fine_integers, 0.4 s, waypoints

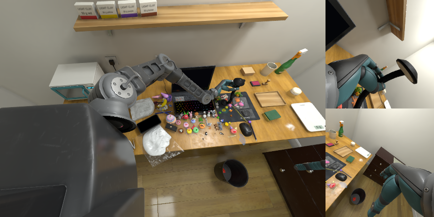R 609 37 424, 0 0 -100, 100 0 0, 96, tips 15 -12 123, 21 106 124, 4 106 125, -13 107 122. L 671 495 192, 95 -29 11, -28 -96 -4, 13, tips 15 -30 124, 21 -58 126, 4 -58 125, -13 -56 122. Base. Camera 164 63 789, 3 46 -89, 100 -7 0
60894,3742,42378,-22208,-22215,7,9600,1492,-1201,12307,2112,10563,12425,394,10631,12533,-1256,10666,12163,67124,49466,19168,19542,-3253,21906,1278,1506,-3010,12438,2147,-5784,12551,388,-5792,12539,-1254,-5644,12186,0,0,0

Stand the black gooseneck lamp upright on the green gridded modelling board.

60961,3790,52650,-22206,-22217,3,9600,1492,-1200,12307,2112,10562,12425,393,10631,12533,-1256,10666,12164,67168,49490,29524,19535,-3227,21900,0,1683,-4822,11850,2062,-4711,12156,423,-5397,12309,-1206,-5256,12025,0,-1,0
